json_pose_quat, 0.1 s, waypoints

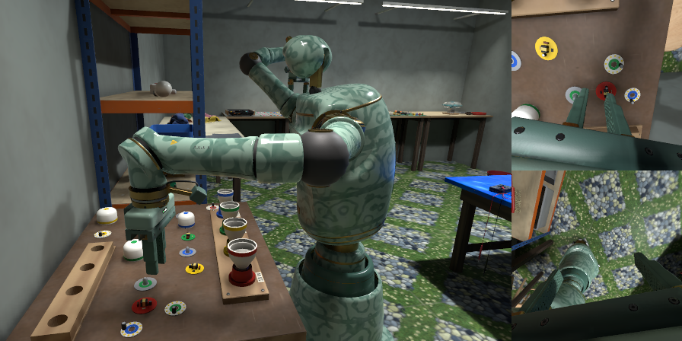R 92 -520 337, 0 1 -100, -68 -73 -1, 110. L 517 484 80, -1 0 -100, 14 99 -1, 26. Base. Camera 357 1023 411, -4 -96 -27, -100 4 2
{"right": {"position": [0.092, -0.520, 0.337], "rotation": [0.005, -0.930, 0.367, 0.000], "gripper": 0.110}, "left": {"position": [0.517, 0.484, 0.080], "rotation": [0.004, -0.071, -0.997, 0.002], "gripper": 0.026}, "base": [0.000, 0.000, 0.000]}

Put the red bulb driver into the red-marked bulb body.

{"right": {"position": [0.092, -0.520, 0.336], "rotation": [0.002, -0.930, 0.367, 0.002]}, "left": {"position": [0.533, 0.498, 0.066], "rotation": [0.002, 0.007, -1.000, -0.001]}}
